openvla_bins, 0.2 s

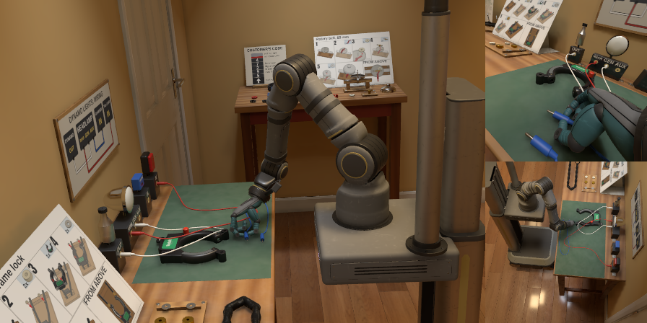R 8 212 1517, 12 98 -16, -99 11 -6, 2, tips 15 28 90, 15 47 91, 5 37 58. Base. Camera 738, -8 -93 -35

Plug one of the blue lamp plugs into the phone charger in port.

120 106 126 127 146 134 2 128 128 128 128 128 128 128 128 127 128 128 128
